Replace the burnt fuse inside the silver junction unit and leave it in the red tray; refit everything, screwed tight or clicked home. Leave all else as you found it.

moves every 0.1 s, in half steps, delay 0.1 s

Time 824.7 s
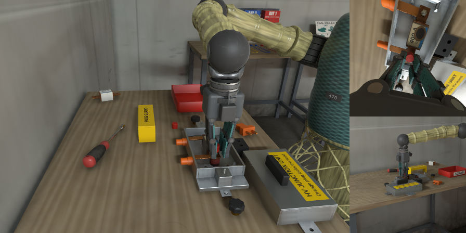C526 R526580379500600500599500514018e530513500

R578470538e502472537
R589490542e502476534
R594504545e500482533
R594510545e500486530
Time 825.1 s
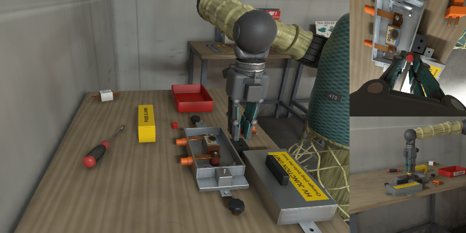C526 R542574386499600500599501514018e531507507

R593518543e500490524
R589528542e500494518
R583544540e496504513
R574558534e493514505
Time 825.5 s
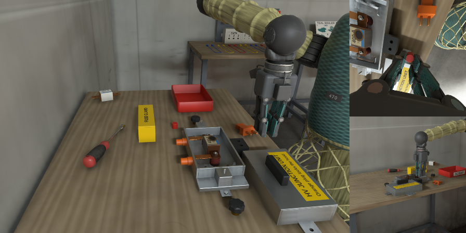C526 R561577396499600500599501514018e531504512

R551568524e491522495
R529572513e490528491
R512556505e491526492
R504534501
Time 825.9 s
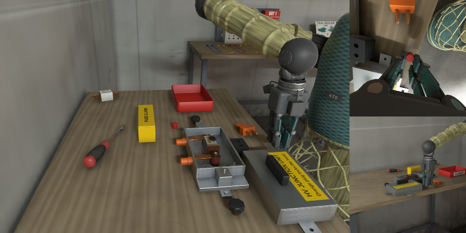C526 R573591401500600500599500514018e529508512

R501514501
R500504500
hold
hold
R500500500500500500515
